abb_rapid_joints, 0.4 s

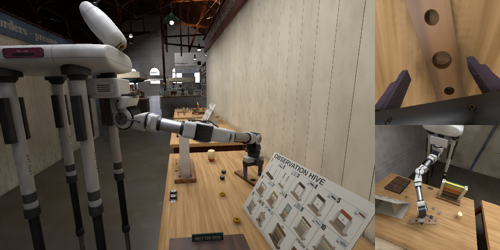R joints 15 79 -98 48 -93 77 -74, 895 115 49, -1 0 -100, 95 32 -1, 90. Torso joints 675. Base. Camera 492 -910 560, 3 98 -19, 100 -4 -3
MoveAbsJ [14.7,78.6,-98.2,48.2,-93.0,76.6,-73.7], vmax, fine, tool0;
g_MoveTo 90.3;
Set_torso [674.7];
Set_base [0.0,0.0,0.0];

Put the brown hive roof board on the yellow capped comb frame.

MoveAbsJ [13.4,77.9,-98.2,45.1,-93.1,75.8,-76.0], vmax, fine, tool0;
Set_base [-0.1,0.0,0.0];
